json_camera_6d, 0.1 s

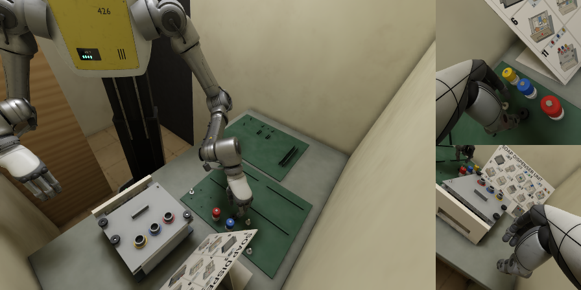R -508 129 612, 1 77 64, 81 37 -46, 33, tips 15 26 135, 25 75 135, 6 76 135, -11 76 131. L 63 235 746, -7 74 67, -51 -61 61, 19, tips 15 -26 134, 16 -76 135, 7 -47 80, -11 -44 71. Base. Camera 752, 6 -74 -67
{"right": {"position": [-0.508, 0.129, 0.612], "rotation": [0.586, -0.521, 0.621, 0.810, 0.365, -0.459], "gripper": 0.033, "thumb": [0.015, 0.026, 0.135], "index": [0.025, 0.075, 0.135], "middle": [0.006, 0.076, 0.135], "ring": [-0.011, 0.076, 0.131]}, "left": {"position": [0.063, 0.235, 0.746], "rotation": [-0.860, 0.296, -0.416, -0.505, -0.609, 0.612], "gripper": 0.019, "thumb": [0.015, -0.026, 0.134], "index": [0.016, -0.076, 0.135], "middle": [0.007, -0.047, 0.080], "ring": [-0.011, -0.044, 0.071]}, "base": [0.000, 0.000, 0.000]}

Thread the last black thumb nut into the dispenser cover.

{"right": {"position": [-0.508, 0.129, 0.613], "rotation": [0.586, -0.520, 0.621, 0.810, 0.365, -0.458], "gripper": 0.033, "thumb": [0.015, 0.026, 0.135], "index": [0.025, 0.075, 0.135], "middle": [0.006, 0.075, 0.135], "ring": [-0.011, 0.076, 0.131]}, "left": {"position": [0.063, 0.252, 0.763], "rotation": [-0.856, 0.310, -0.414, -0.514, -0.604, 0.610], "gripper": 0.019, "thumb": [0.014, -0.026, 0.134], "index": [0.016, -0.075, 0.135], "middle": [0.007, -0.047, 0.080], "ring": [-0.011, -0.044, 0.072]}, "base": [0.000, 0.000, 0.000]}
